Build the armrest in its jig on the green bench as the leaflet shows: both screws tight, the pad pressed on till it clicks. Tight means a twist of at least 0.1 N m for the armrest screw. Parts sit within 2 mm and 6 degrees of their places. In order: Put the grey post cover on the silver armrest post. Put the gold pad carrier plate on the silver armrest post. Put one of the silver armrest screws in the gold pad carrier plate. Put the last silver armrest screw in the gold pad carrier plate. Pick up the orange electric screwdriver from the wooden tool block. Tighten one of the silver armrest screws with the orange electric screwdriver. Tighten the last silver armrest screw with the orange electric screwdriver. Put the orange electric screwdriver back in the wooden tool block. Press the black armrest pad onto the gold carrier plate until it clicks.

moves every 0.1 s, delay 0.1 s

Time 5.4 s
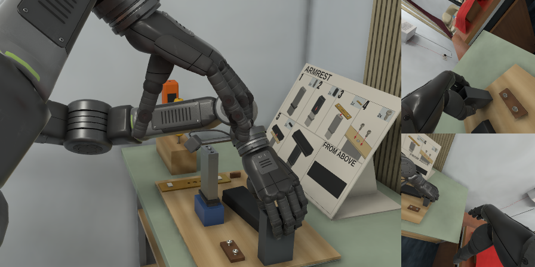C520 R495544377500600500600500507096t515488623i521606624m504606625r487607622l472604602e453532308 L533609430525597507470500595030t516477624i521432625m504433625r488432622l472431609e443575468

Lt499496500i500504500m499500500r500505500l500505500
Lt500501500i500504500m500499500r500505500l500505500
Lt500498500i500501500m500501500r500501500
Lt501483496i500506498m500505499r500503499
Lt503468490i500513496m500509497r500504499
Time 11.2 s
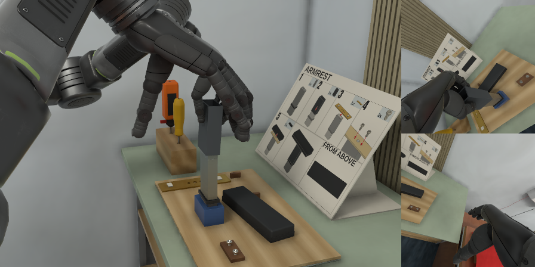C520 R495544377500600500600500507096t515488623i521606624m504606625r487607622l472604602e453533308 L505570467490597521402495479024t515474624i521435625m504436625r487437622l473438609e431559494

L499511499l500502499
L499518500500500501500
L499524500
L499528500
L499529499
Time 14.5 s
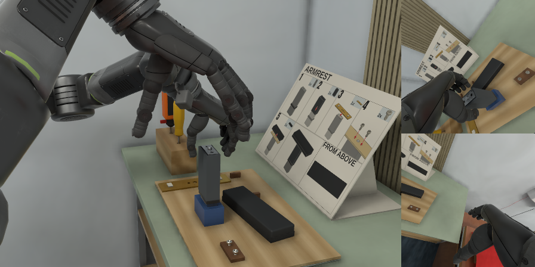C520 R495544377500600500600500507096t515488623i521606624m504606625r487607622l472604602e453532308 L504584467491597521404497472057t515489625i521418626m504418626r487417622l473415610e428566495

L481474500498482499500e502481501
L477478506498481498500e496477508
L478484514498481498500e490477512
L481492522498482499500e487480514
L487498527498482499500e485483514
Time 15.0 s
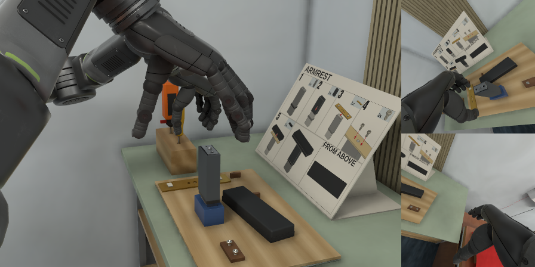C520 R495544377500600500600500507096t515488623i521606624m504606625r487607622l472604602e453532308 L495574470488598514418498443057t515489625i521418626m504418626r487417622l473415610e425555500

L491504529498481498500e487486512
L496506529498481498500e488487510
L499510529499481498500e489488508
L500511528499481498500e492489505
L501513527499482497500e497496502
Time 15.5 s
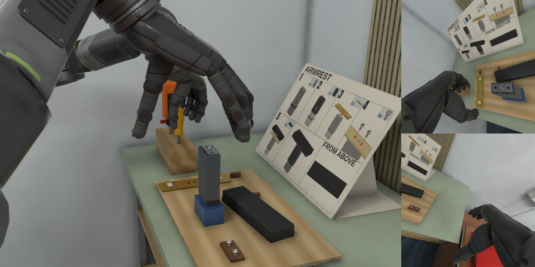C520 R495544377500600500600500507096t515488623i521606624m504606625r487607622l472604602e453532308 L492578486488599506442498418057t515489625i521418626m504418626r487417622l473415610e419548505

L502515527499481497500e499504501
L504518525500481497500
L504518523500482497500
L504520521500482498500
L504521520500481497500
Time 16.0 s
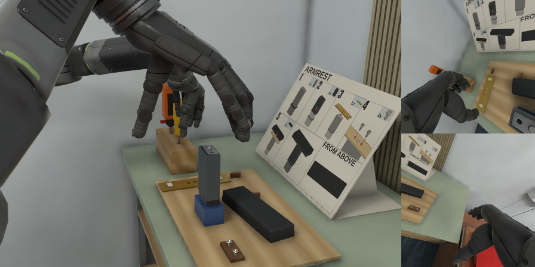C520 R496544377500600500600500507096t515488623i521606624m504606625r487607622l472604602e453533308 L494586498491600501470499405057t515489625i521418626m504418626r487417622l473415610e419551505

L503524518500481497500
L503524516501481497500
L503526513501481497500
L502527510501482497500
L501529508501482497500e511511490
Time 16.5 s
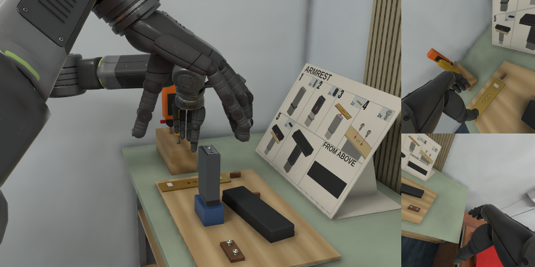C520 R495544377500600500600500507096t515488623i521606624m504606625r487607622l472604602e453533308 L496599508496600499504499400057t515489625i521418626m504418626r487417622l473415610e423557502

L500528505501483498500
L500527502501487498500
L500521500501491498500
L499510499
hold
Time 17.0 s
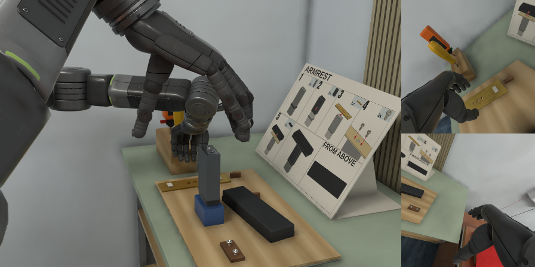C520 R496544377500600500600500507096t515488623i521606624m504606625r487607622l472604602e453533307 L498615510500600500531500405057t515489625i521418626m504418626r487417622l473415610e427563498

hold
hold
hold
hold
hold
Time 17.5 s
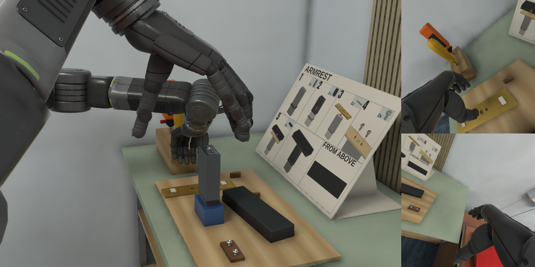C520 R495544377500600500600500507096t515488623i521606624m504606625r487607622l472604602e453532307 L497615510500600500531500405057t515489625i521418626m504418626r487417622l473415610e426563498

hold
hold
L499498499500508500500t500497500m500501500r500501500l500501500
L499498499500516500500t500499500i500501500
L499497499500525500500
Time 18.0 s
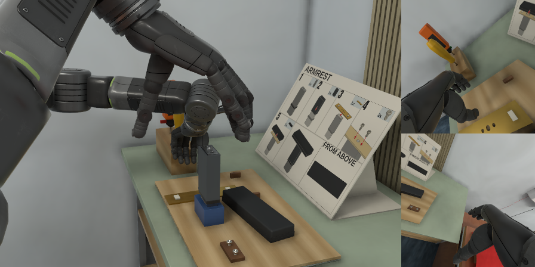C520 R496544377500600500600500507096t515488623i521606624m504606625r487607622l472604602e453532308 L497615510500600500527500404056t515489625i521418626m504418626r487417622l473415610e426563499

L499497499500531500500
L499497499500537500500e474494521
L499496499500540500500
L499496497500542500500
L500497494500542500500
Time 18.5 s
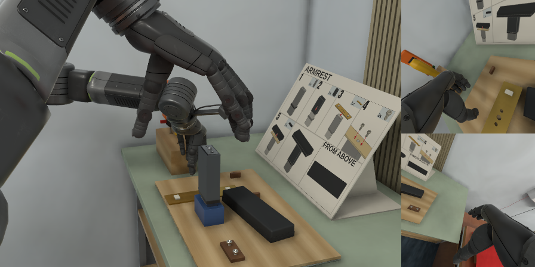C520 R495544377500600500600500507096t515488623i521606624m504606625r487607622l472604602e453533308 L497614510499600500469500405055t515488625i521418626m504419626r487418622l473416610e413561509

L501497491500543499500
L501497489499543499500
L502498488499542500500e482495508
L503498486499542500500
L503498486499542499500
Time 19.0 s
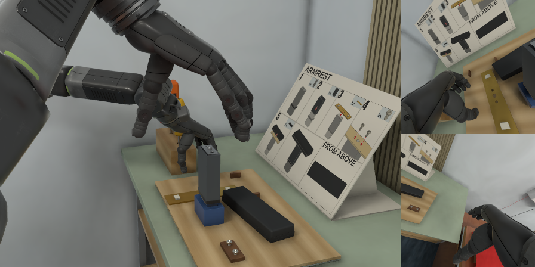C520 R495544377500600500600500507096t515488623i521606624m504606625r487607622l472604602e453533307 L498614506499600500411499454055t515488625i521418626m504419626r487418622l472416610e400560516

L502500486500543499500
L502500487500542499500
L503500487499542500500
L502500490499542500500
L501500492500543500500
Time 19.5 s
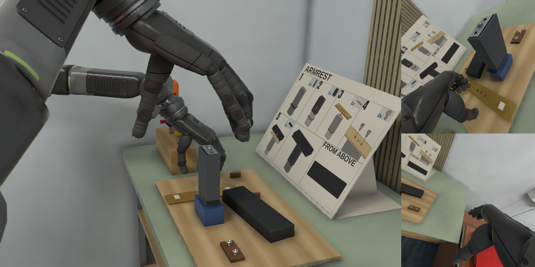C520 R495544377500600500600500507096t515488623i521606624m504606625r487607622l472604602e453533307 L500614499499600500407499536055t515488625i521418626m504419626r487418622l472416610e402562515

L500501495500541499500
L500502496500540499500e533504482
L499503498500535500500
L500501499500530500500
L499501499500523500500
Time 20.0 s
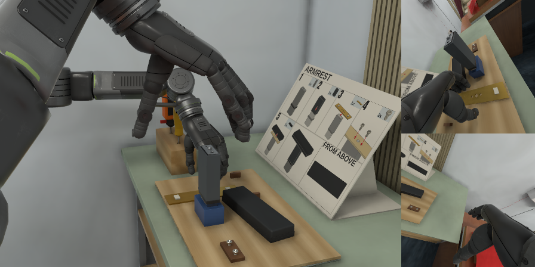C520 R496544377500600500600500507096t515488623i521606624m504606625r487607622l472604602e453533307 L500616497500600500451500587055t515488625i521418626m504419626r487418622l472416610e417565506

L499500499500517500500
L498499499501509500500
L499498499501503500500
hold
hold
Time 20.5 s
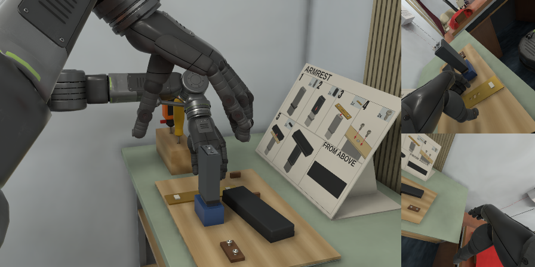C520 R495544377500600500600500507096t515488623i521606624m504606625r487607622l472604602e453533308 L500616497500600500470500595055t515488625i521418626m504419626r487418622l472416610e423564501

L499499499
L496502498
L490509495
L488511491
L491510487
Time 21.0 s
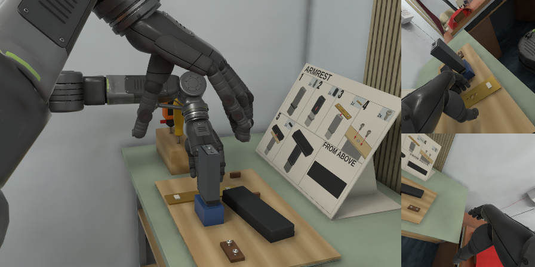C520 R495544377500600500600500507096t515488623i521606624m504606625r487607622l472604602e453533308 L497620496500600500470500595055t515488625i521418626m504419626r487418622l472416610e419566504

L496508488
L498511493
L499509498500499500500
hold
L499499500
